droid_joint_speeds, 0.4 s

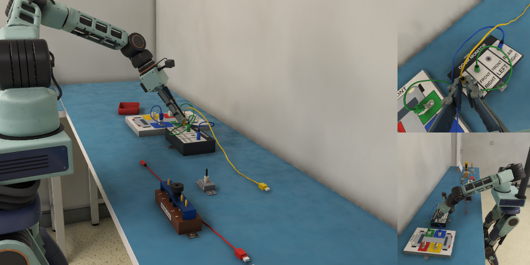R joints -85 70 -66 90 -142 -44 -122, 548 295 83, 46 -33 -82, -60 -80 -1, 10. Torso joints 395. Base. Camera -88 -997 479, 46 84 -30, 88 -48 2

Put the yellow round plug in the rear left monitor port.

[0.02, 0.06, 0.05, -0.01, 0.03, 0.05, 0.02, 1.00, 0.000, 0.000, 0.000, 0.000]
